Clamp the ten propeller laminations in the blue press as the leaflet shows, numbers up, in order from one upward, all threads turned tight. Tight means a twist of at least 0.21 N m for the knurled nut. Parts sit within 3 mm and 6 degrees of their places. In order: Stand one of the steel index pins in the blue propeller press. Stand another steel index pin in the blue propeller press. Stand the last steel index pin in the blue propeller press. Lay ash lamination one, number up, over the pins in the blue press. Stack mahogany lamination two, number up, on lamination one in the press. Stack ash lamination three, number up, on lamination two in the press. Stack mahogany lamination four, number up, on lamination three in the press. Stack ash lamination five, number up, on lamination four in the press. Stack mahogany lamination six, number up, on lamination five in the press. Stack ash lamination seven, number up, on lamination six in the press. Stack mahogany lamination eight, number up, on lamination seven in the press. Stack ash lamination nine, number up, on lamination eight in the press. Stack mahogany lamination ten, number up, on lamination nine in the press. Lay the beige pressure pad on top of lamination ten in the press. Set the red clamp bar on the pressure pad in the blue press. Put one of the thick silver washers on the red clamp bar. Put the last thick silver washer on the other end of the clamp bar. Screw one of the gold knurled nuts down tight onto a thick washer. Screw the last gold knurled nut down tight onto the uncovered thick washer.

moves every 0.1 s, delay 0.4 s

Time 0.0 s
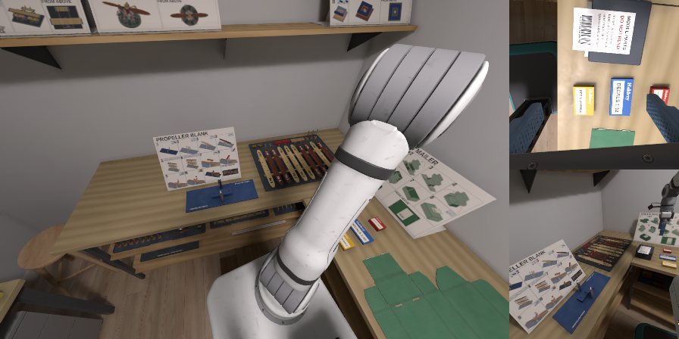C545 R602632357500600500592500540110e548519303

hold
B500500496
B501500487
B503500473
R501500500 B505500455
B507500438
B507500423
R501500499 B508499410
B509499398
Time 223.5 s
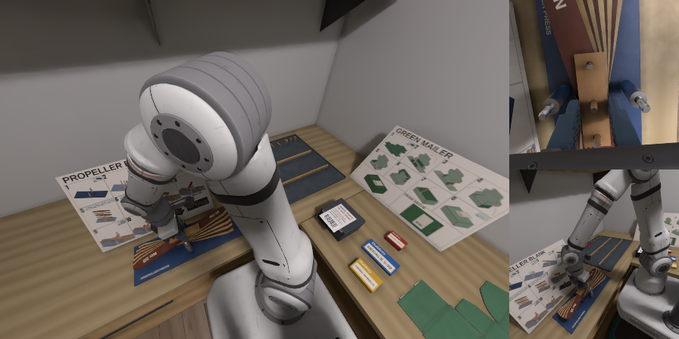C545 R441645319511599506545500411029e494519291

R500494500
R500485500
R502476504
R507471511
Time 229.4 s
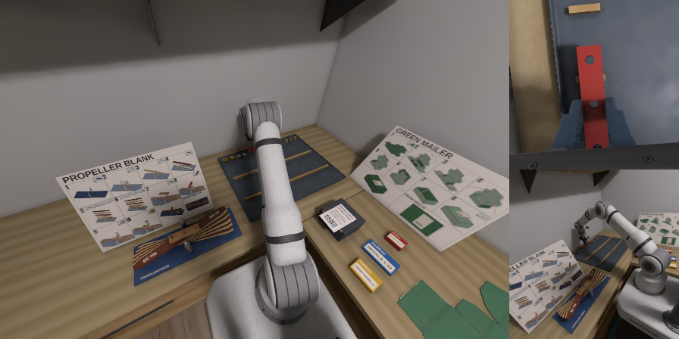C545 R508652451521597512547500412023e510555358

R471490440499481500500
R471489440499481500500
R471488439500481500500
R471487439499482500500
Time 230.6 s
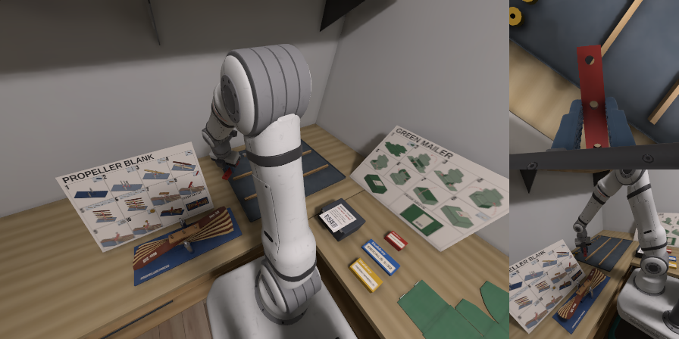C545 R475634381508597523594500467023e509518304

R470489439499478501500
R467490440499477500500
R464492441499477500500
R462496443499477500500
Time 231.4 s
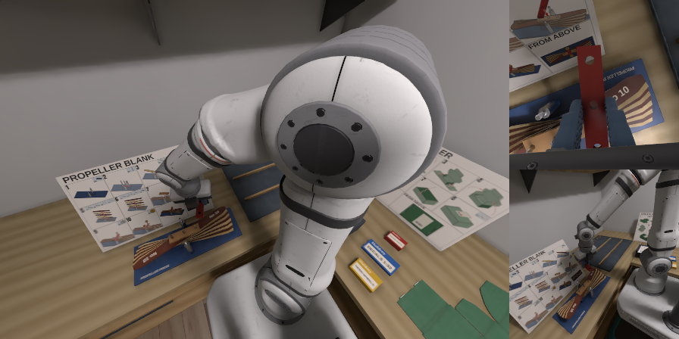C545 R451626330493597524596500529023e521514281

R497513498
R499505500
hold
hold
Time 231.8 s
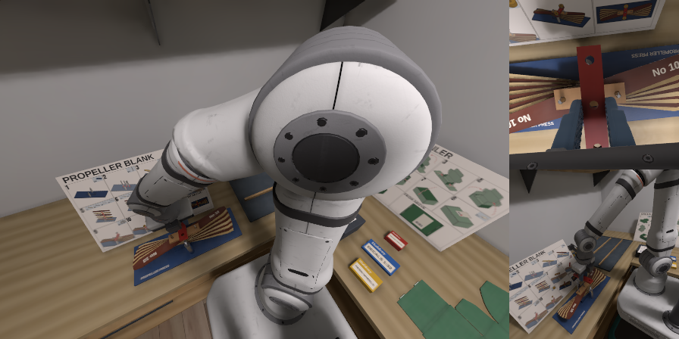C545 R443632319489597522590500544023e515514283

hold
hold
R500500500
R500502500
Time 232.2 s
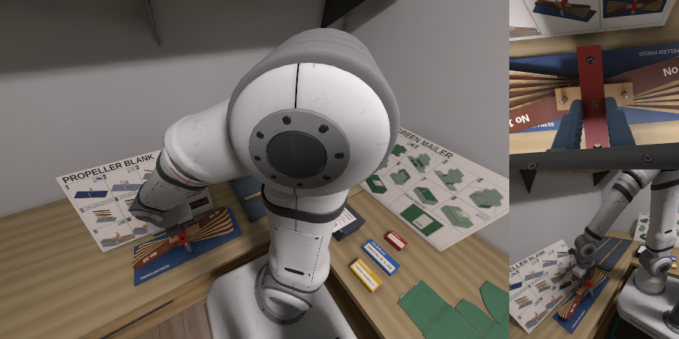C545 R443634319489597522590500544023e514514283

R500504499
R500505499
R500505499
R500505500
R500505500
R500505500
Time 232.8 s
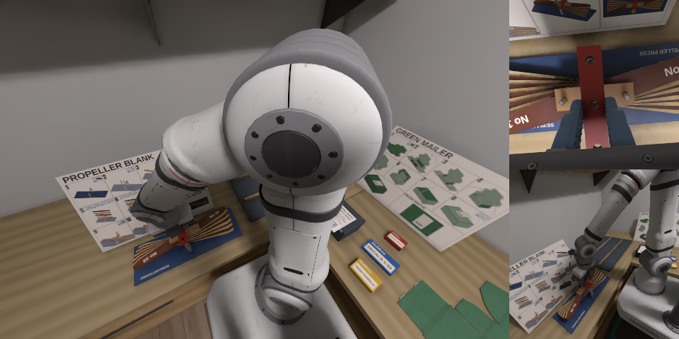C545 R443636318489597522590500544023e513514283

R500505500
R500505500
R500505500
R500505500
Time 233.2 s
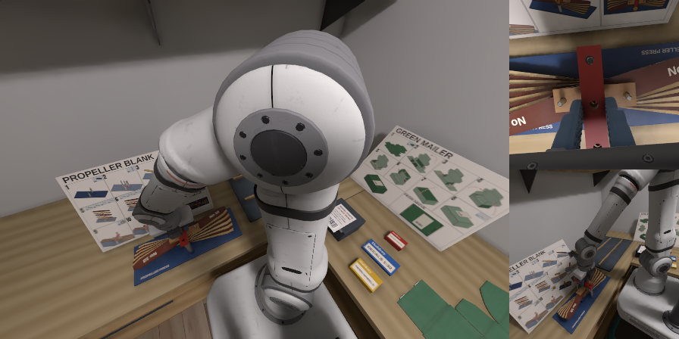C545 R443638318489597522590500544023e511515284

R500506500
R500506500
R500506500
R500505500
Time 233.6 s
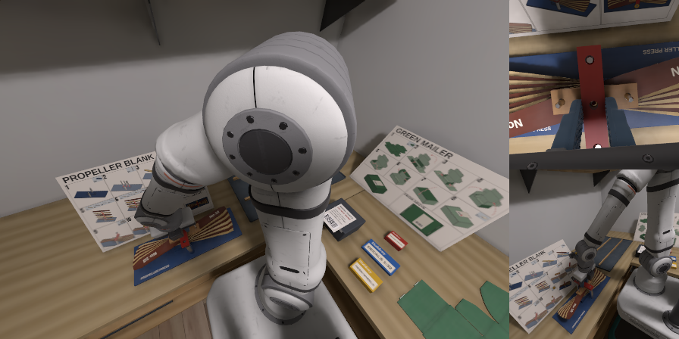C545 R443640318489597522590500544023e509515285

R500500500
hold
R500499500
hold
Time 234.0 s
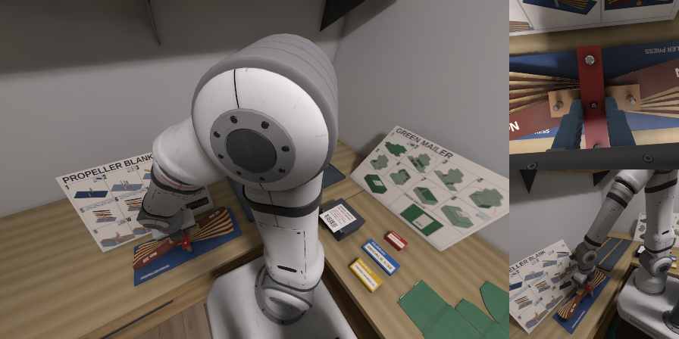C545 R442642318489597521590500544023e507515285

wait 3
R501499500
R501498499500499500500
hold
hold
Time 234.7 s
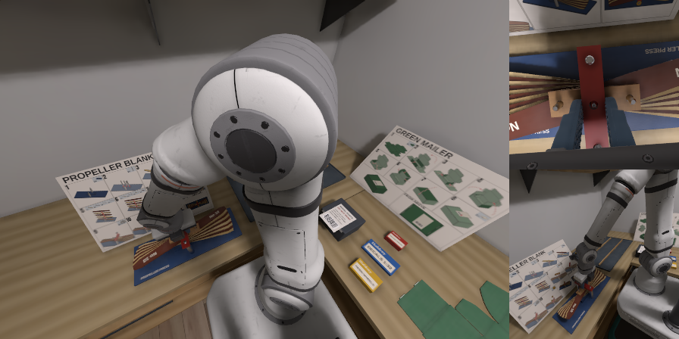C545 R443642318489597522590500544023e508515285

R500502500
R500504500
R501505500
R501505500
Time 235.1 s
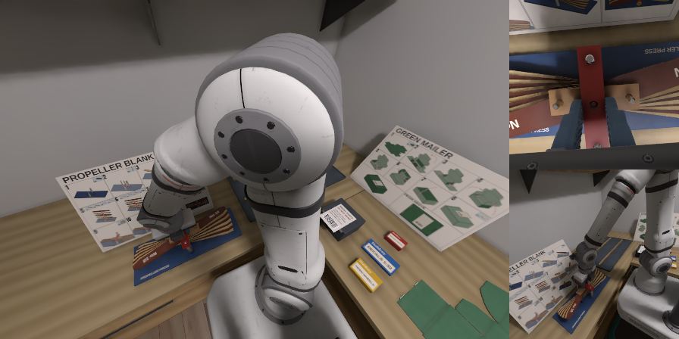C545 R443641318489597522589500545023e508515285

R500503500
R500503499
R500502499
hold
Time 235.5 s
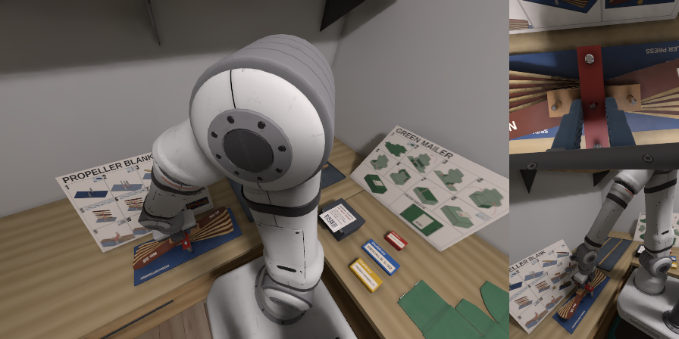C545 R443643318489597522589500545023e507516285

hold
R500500500500500500500
hold
hold
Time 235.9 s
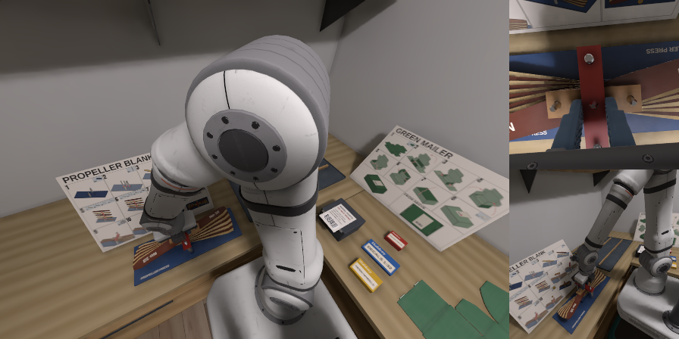C545 R443644318488597522589500545023e506516286

hold
R500500500500500500510
R500500500500500500507
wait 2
R500499500
R500492500499500500500
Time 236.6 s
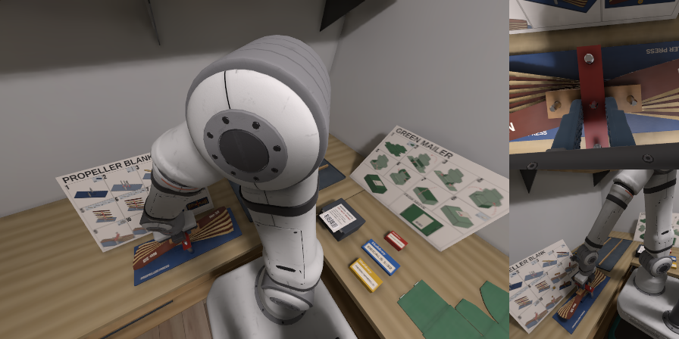C545 R443644318488597523589500545024e506516286

R500483500
R503473504499500500500
R507469510
R515474526
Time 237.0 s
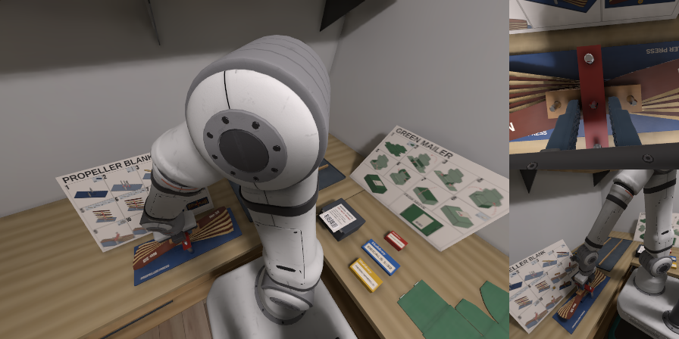C545 R443643318488597523589500545030e507515285

R523484542499500499500
R529496554
R531503560499500499500
R531506562
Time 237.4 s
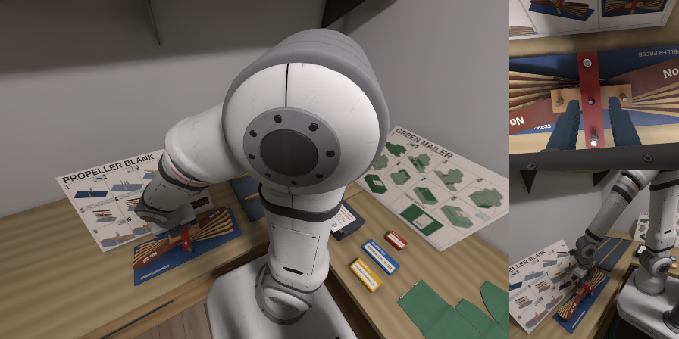C545 R444633321488597521589501545030e517514283

R529506564500500499500
R528506565500500499500
R526505566500500499500
R525506567500500499500
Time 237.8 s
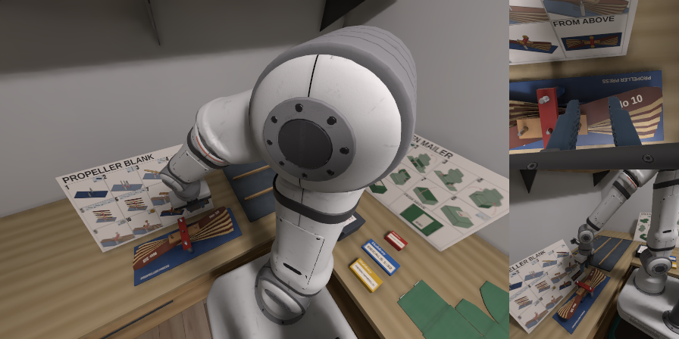C545 R456631342489597520589501545030e517514287

R523507567500500499500
R521509567
R520510568500501499500
R519511568
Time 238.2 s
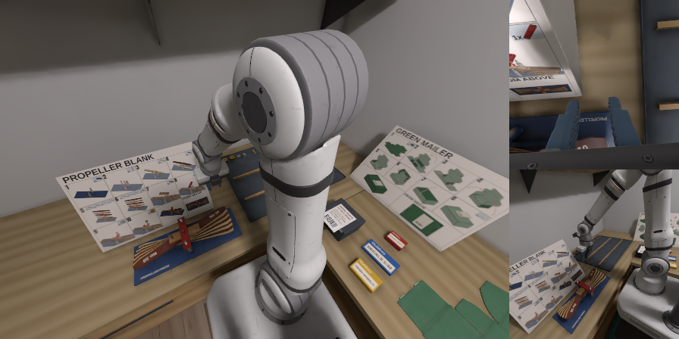C545 R468633371490598518589501545030e512517300

R519511568499500499500
R518510567
R518509568500500499500
R518510568500501499500
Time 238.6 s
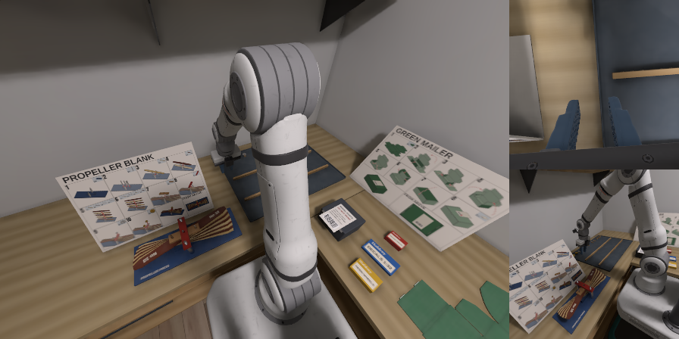C545 R476636395490598518589501545030e509523319

R518511567
R516517559
R513523549500500499500
R508527531
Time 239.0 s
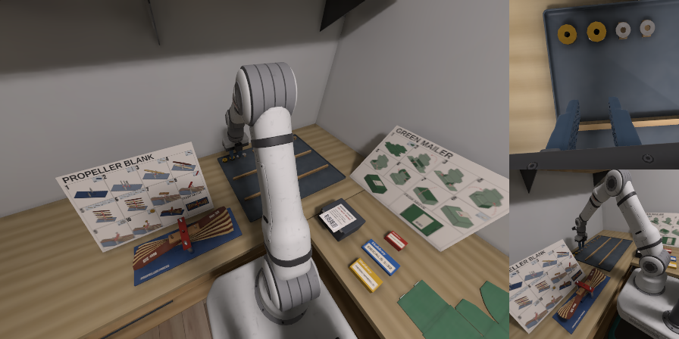C545 R483640421491598516589500545030e509534338

R503525515
R500515503
R500506500
R500501500
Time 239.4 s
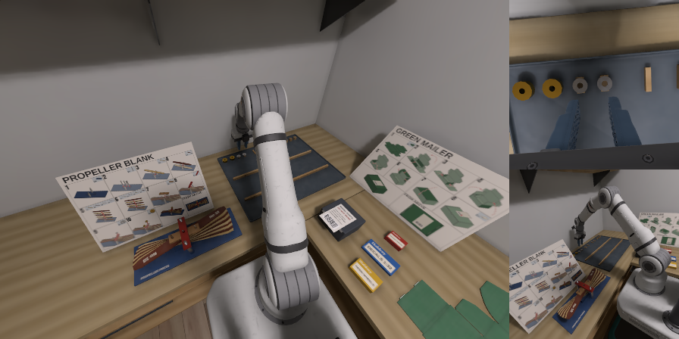C545 R490649444493599515589500545030e510549354

hold
hold
R501507499
R502513499
